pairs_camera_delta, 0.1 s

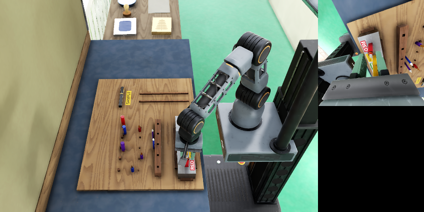R 108 181 1134, 1 69 73, -100 -6 7, 27. Base. Camera 1088, -1 -68 -73

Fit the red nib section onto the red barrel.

position x=-14 y=-35 z=-15 rotation rx=+0.0 ry=-2.0 rz=-2.2 | base forward=+0 left=+0 turn_left=+0.0
